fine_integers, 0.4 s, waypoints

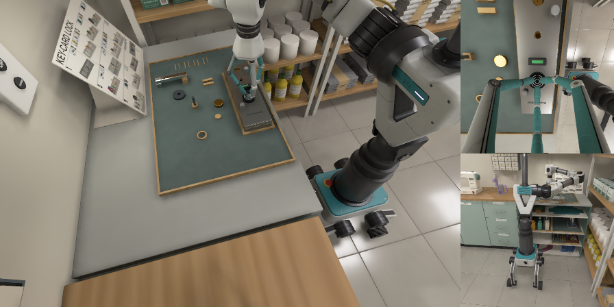R 449 -233 936, 0 0 -100, -87 50 0, 15, tips 0 -14 198, 12 7 198, -11 6 198. Base. Camera 609 313 1466, -7 -53 -84, -97 24 -7
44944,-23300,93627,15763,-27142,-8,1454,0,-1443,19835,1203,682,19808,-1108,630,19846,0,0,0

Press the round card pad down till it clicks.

44904,-23293,92529,15763,-27141,-10,1998,0,-1671,19992,1431,853,19959,-1456,785,19997,2,1,2
